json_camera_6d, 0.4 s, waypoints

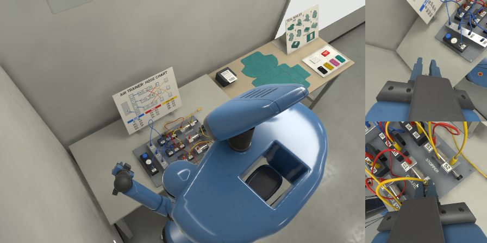R 127 54 1753, -65 45 61, -9 -85 52, 11. L -305 231 1353, -21 -17 96, 79 55 27, 22. Base. Camera 1586, 4 -53 -85
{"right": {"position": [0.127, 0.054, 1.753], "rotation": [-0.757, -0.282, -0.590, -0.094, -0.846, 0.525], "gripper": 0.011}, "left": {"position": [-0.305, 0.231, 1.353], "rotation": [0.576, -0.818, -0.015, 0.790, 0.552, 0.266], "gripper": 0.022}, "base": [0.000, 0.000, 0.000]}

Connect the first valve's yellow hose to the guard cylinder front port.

{"right": {"position": [0.128, 0.061, 1.761], "rotation": [-0.760, -0.282, -0.586, -0.094, -0.844, 0.527], "gripper": 0.000}, "left": {"position": [-0.305, 0.231, 1.354], "rotation": [0.575, -0.818, -0.015, 0.791, 0.552, 0.265], "gripper": 0.022}, "base": [0.000, 0.000, 0.000]}
